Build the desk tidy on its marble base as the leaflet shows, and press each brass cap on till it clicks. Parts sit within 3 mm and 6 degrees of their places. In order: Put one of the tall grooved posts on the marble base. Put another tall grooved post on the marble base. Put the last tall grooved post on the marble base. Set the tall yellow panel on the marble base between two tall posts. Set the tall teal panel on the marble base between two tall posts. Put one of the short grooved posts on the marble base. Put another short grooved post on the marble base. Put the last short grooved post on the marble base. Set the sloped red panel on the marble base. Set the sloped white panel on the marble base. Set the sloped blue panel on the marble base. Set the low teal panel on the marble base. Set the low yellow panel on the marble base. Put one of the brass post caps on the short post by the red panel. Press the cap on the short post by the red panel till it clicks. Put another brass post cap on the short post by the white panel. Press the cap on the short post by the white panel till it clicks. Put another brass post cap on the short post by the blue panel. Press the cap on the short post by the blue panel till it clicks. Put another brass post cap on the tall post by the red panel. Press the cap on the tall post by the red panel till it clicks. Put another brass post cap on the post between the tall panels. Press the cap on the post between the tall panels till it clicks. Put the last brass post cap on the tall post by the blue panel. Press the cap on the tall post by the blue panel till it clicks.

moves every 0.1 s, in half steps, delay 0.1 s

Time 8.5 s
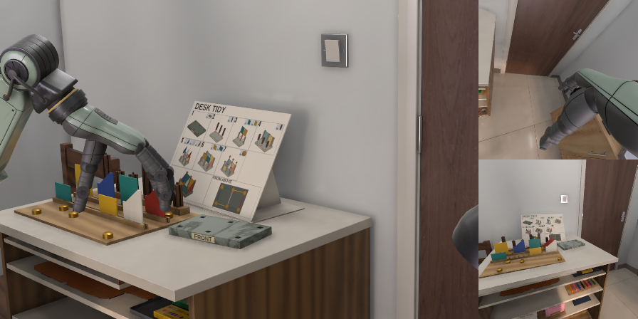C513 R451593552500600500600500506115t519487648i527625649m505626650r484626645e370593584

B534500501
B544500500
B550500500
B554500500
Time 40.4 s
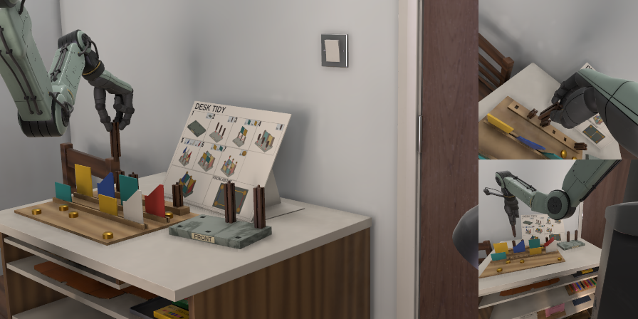C513 R411601787500600501568499573014t519540648i531573650m508573650r486551568e388577685

R556492405498496501500
R555494407498496501500
R554496412498496499500
R558502417498496499500
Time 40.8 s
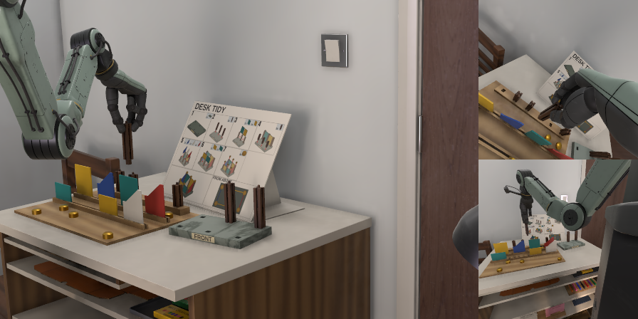C513 R423599767500600501566499575014t519540648i531573650m508573650r486551568e393587671

R563510422498496501500
R571522428498496501500
R577532434498496501500
R579540440498496499500
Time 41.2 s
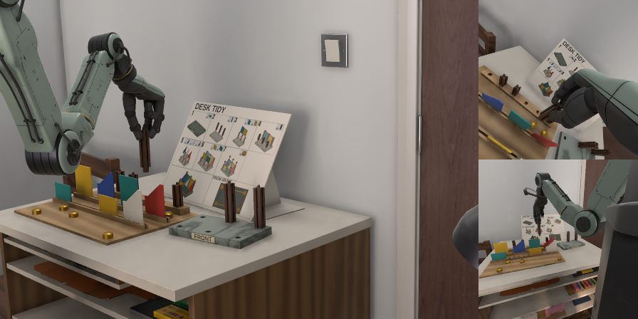C513 R435601752500600501563499577014t519540648i531573650m508573650r486551568e398593658

R580546446
R581550448500496500500
R583548449500496500500
R578544451499496498500
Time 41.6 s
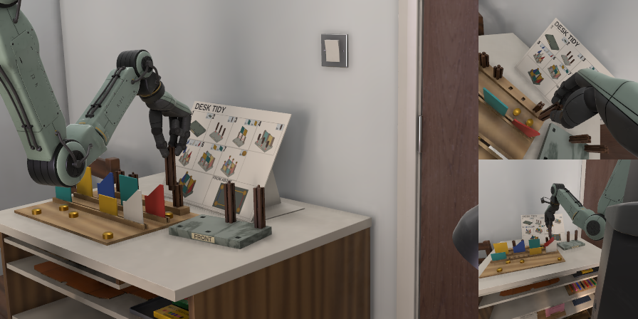C513 R455612738500600500560500580014t519540648i531573650m508573650r486551568e402597648

R568542456
R556538463499498498500
R546534470500498500500
R530524481
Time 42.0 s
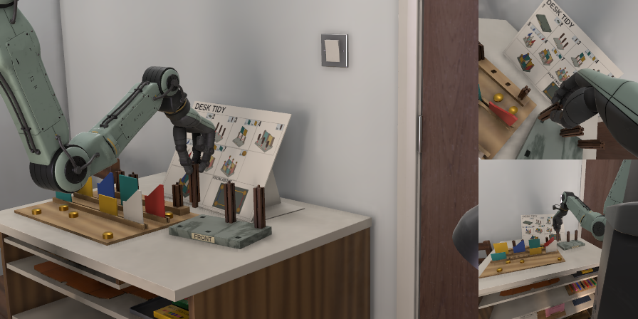C513 R469621729501600500559500581014t519540648i531573650m508573650r486551568e405598642

R514516490
R505508496499500498500
hold
hold
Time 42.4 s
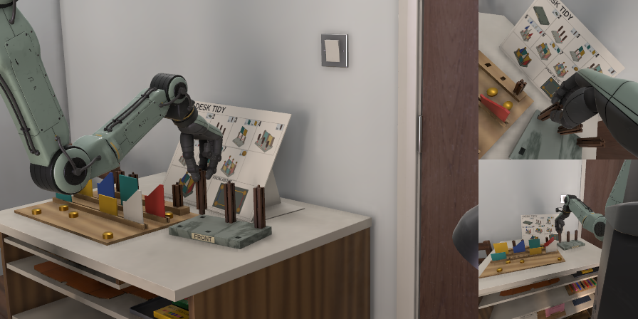C513 R472624727501600500558500581014t519540648i531573650m508573650r486551568e406598640

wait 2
R500502500
R501504502502496499500
R501508502
R502510501
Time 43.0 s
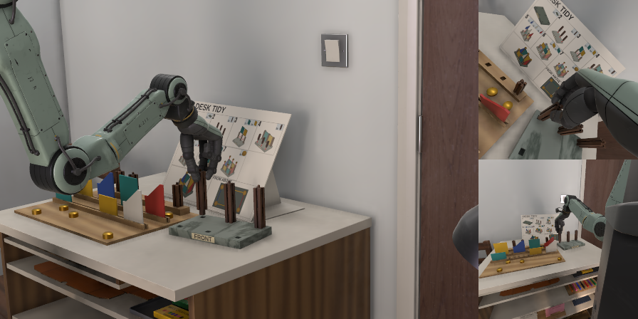C513 R472625728501600500557499582014t519540648i531573650m508573650r486551568e406599640

R500512500
R500510500
R500512500
R500512500
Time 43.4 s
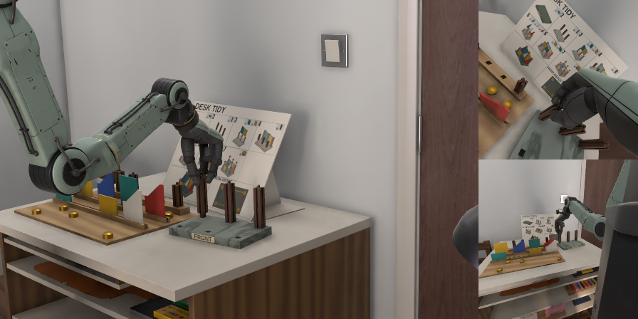C513 R473627728501600501557499582014t519540648i531573650m508573650r486551568e405599639

R499512498
R500508500
R500504500
Rt500517495i498491497r500501499
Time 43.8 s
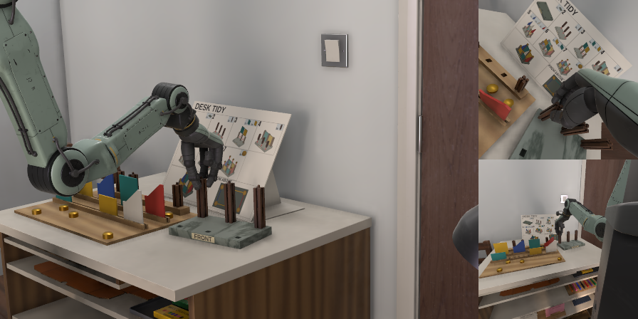C513 R473630728501600501557499582014t519540648i531573650m508573650r486551568e405599638

hold
hold
Rt501509498i500496499m500496499
Rt501500500i501500500m500499500r500499501
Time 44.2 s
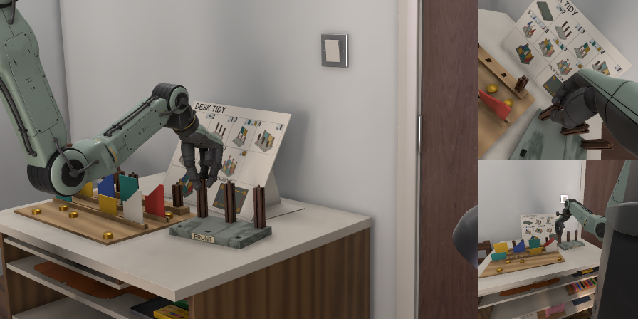C513 R472630728501600501557499582014t518539648i530573650m508573650r486552567e405599638

Rt501500500i500501500m500501500
Rt500499500i500501500
Ri500501500m500501500
Rt500499500i500501500m500501500
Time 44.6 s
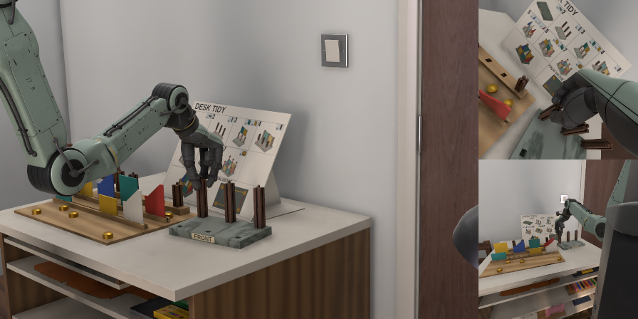C513 R472630728501600501557499582018t519537649i531575650m508574650r486551568e405599638

Rt500495500i500505500m500505500
Rt500494499m500506499r500499505
Rt501496500m500504499r500499506
Rr500499507
R500496500r500499507
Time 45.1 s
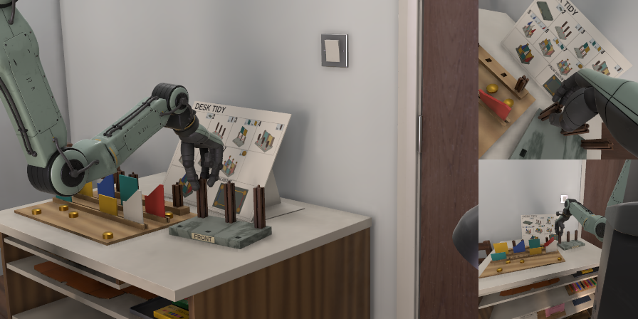C513 R472630728501600501557499582028t519532648i531579650m508580650r486550572e405599638

R500488500
R497474503r500499504
R491460507
R479458514t500504500i500497500m500497500r500500501
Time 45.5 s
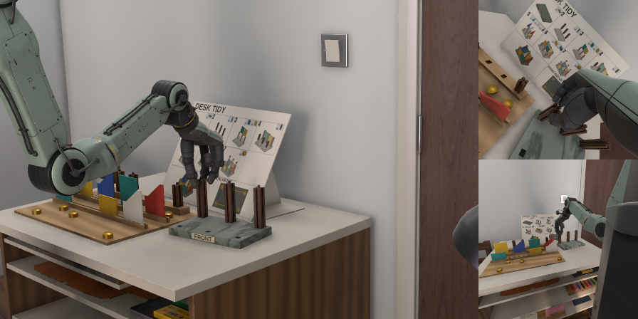C513 R472627728501600501557499582029t520532649i531580650m508580649r486548579e405599639

R466460526500502500500t500506500i500495500m500496500
R452470536i500495500m500496500
R436484547500504500500t500504500i500496500m500496500
R425498557t500504499m500499500
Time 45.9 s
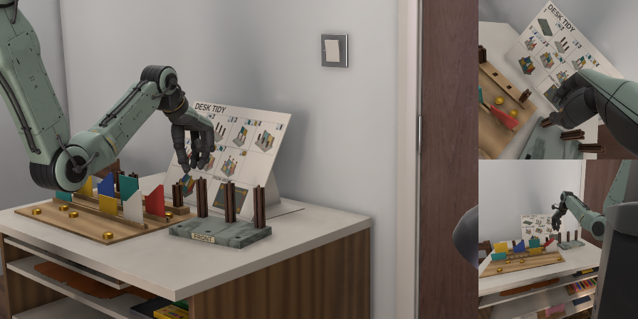C513 R465618733501600501558498582020t520537649i531575650m508576649r486548580e405598643

R418504563500504500500t500501500
R416504563501506502500t500502500i500499500m500499500
R417504561t500507498i499496499m500496499r500500498
R419504560502504499500t499500500i500499500m500501500r501500500
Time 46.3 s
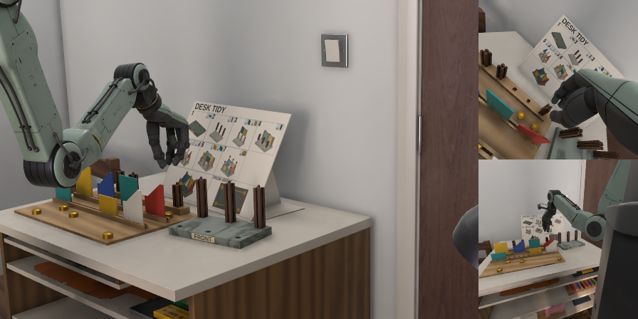C513 R448619746501600501561499579015t520539649i531573650m508575650r486548580e400597648

R416504563502504499500t500498500i500501500m500500501r500500501
R414504564500504500500r500500501
R418504563500504500500m500499500
R421504560501504502500
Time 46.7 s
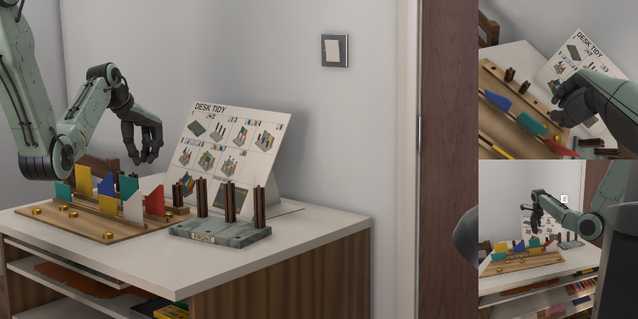C513 R429619760502600501563498577014t520540648i531573650m508574650r487548580e394595656

R423504557502504501500
R421504558502504499500
R416504561500504500500
R414502564501504502500
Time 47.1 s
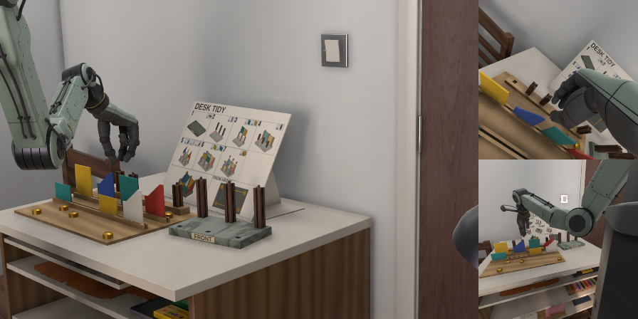C513 R412621773502600501566498575015t520539648i531573650m508573650r487548580e388591665

R418504563502506501500
R425504557
R433504550500502500500
R445506541500502500500
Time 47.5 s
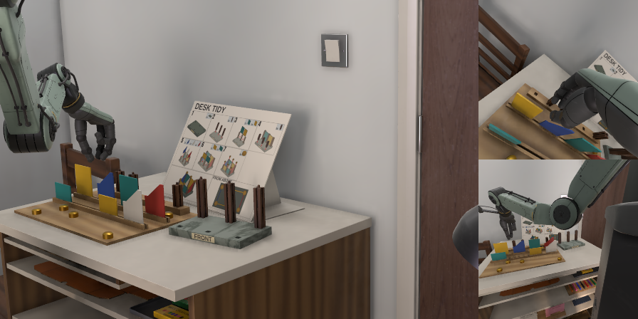C513 R393622787501600501569498573015t520539648i531573650m508573650r487548580e381583677

R459510530502502499500
R472510520502502501500
R488508510
R497504503
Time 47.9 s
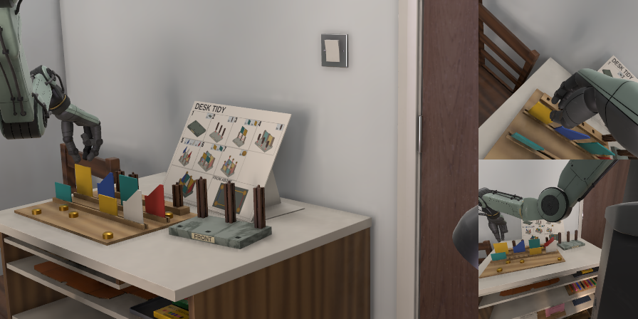C513 R384624794501600501570498571015t520539648i531573650m508573650r487548580e376577684

hold
hold
hold
hold
hold
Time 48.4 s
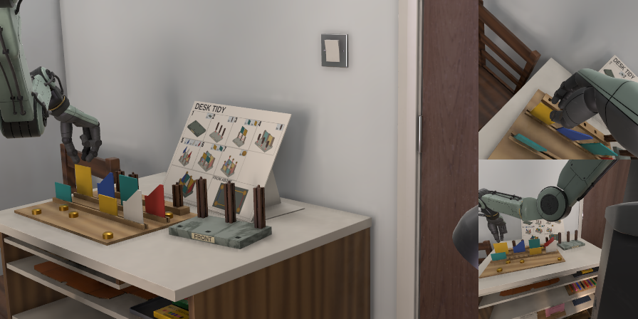C513 R383624795501600501570498571015t520539648i531573650m508573650r487548580e376577684

R502510499
R502520499
R502528499
R502532499t500501500i500499500m500499500
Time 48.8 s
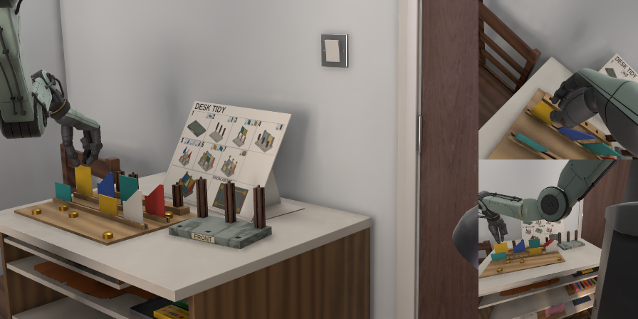C513 R383627795501600501570498571015t520539648i531573650m508573650r487548580e376577684

R501528498t500504500i500495500m500496500
R500516500
R500506500t500504500i500495500m500496500
Rt500503500i500495500m500496500
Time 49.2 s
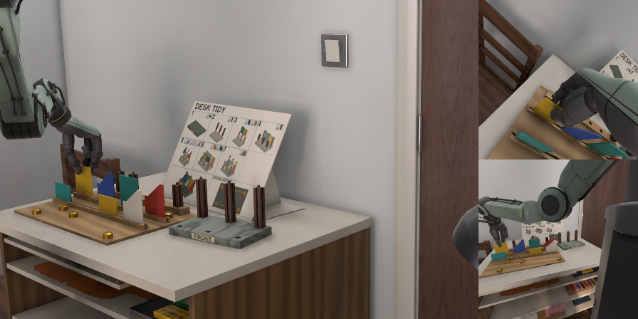C513 R384633795501600501570498571007t520543648i531569650m508570650r487548580e376577684

Rt500503500i500495500m500496500
Rt500503500i500495500m500495500
Rt500499500i500499500m500495500
Rt500503499i499498499m500500499
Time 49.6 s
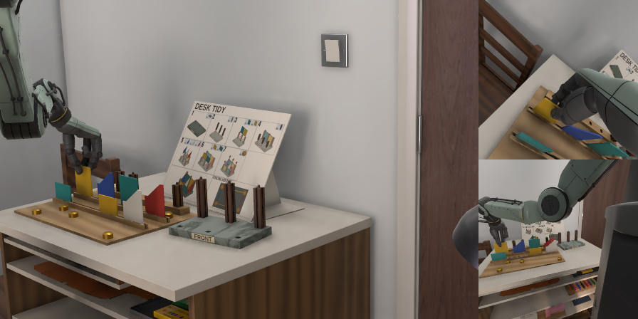C513 R384632795501600502570498571001t520544649i531565651m508565650r487548580e376577684

Rt500509497i499496498m500499498r500500497
Rt501516495i498493497m500497497r500500496
R500498500m500495497
R500488500i498492497r500500496
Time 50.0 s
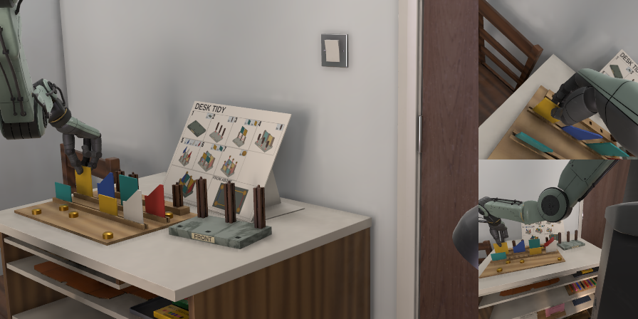C513 R384633795501600501570498571000t520546648i531565650m508565649r487548577e376577684

R500476500m499494498
R500458500r500500497
R499442498r500501497
R503426497
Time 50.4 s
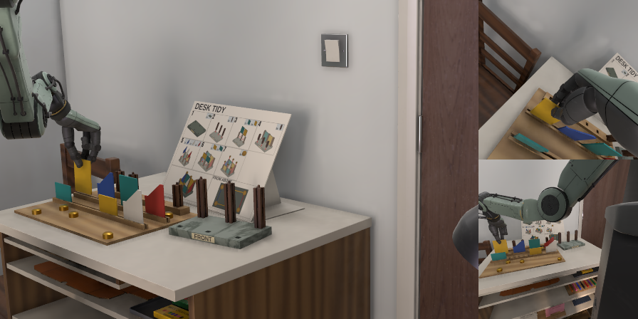C513 R384626795501600502570498571000t519546648i531564650m508565649r487548573e376577684

R510418491r500501497
R524426483498498499500
R537442471r500501497
R556458457498498501500
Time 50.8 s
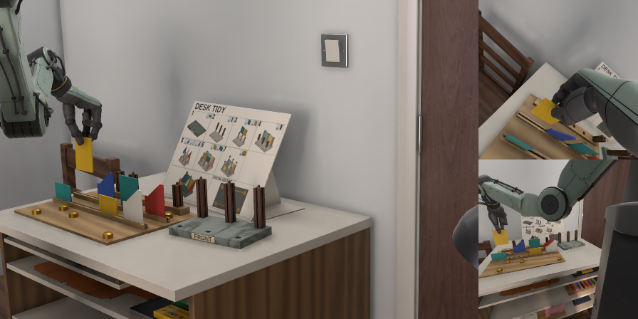C513 R387610792502600501569498572000t519546648i531564650m508565649r487550570e377577684

R572468446500496500500
R579476440r500501499
R581478440498498501500
R583480439498498501500
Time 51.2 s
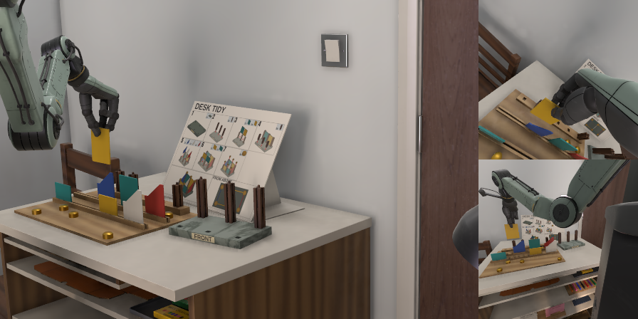C513 R403603780502600502568498574000t519546648i531564650m508565649r487551568e384583677

R584480437498496501500
R585480434
R586480436499498498500
R583480439499498498500
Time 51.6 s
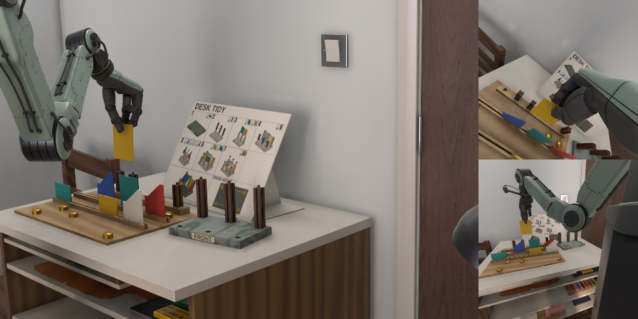C513 R421598766501600502566498575000t519546648i531564650m508565649r487551567e392588669

R581480440498496499500
R581486440
R584488437500498500500
R582492437500498500500
